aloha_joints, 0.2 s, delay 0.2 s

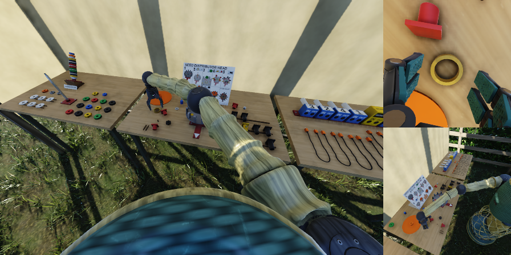R joints 87 -9 74 31 103 80 -156, 965 168 852, -1 1 -100, -26 97 1, 80. Torso joints 646. Base. Head -7 48. Camera 129 -10 1493, 66 -9 -74, -13 -99 0
[1.525, -0.157, 1.295, 0.540, 1.790, 1.399, -2.717, 0.71, 0.646, 0.000, 0.000, 0.000, -0.129, 0.838]

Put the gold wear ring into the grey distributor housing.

[1.520, -0.164, 1.288, 0.532, 1.782, 1.394, -2.719, 0.71, 0.646, 0.000, 0.000, 0.000, -0.128, 0.838]
